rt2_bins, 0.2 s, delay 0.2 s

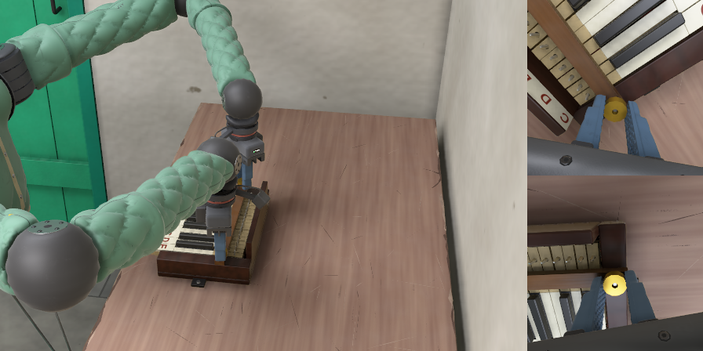R 645 -65 73, 0 0 -100, 17 -99 0, 24. L 649 200 72, 0 0 -100, -67 75 0, 24. Base. Camera 892 -1284 1024, -11 84 -53, 99 13 1

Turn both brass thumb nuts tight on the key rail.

0 128 128 128 128 128 43 223 128 128 128 128 128 44 219 128 128 128
